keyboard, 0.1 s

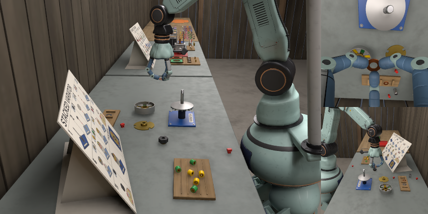R 4 345 1175, -1 100 0, -49 0 -87, 19, tips 0 -20 133, 15 8 133, -14 8 133. Base. Camera 512, 0 37 93, 100 0 0

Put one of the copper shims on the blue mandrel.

> d22 r7 s6 x15
